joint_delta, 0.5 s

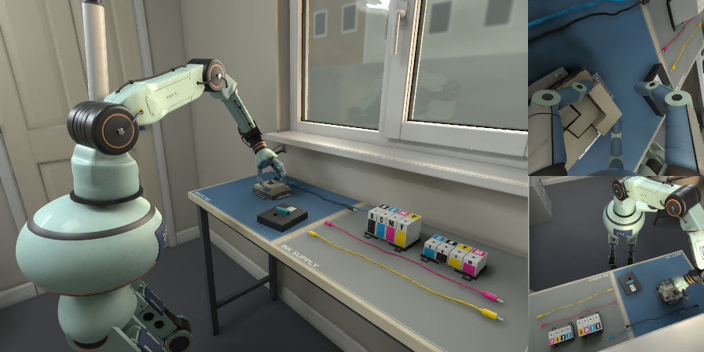R joints -42 61 71 132 -69 19, 507 264 63, 27 -62 -74, -66 -68 32, 72, tips 0 -45 146, 33 19 146, -42 25 146. Torso joints 291. Base. Camera 154 -797 458, 25 92 -31, 96 -28 -3

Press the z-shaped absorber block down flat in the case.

R500496503500500499505t500497500i503502500m497502500 B500500500
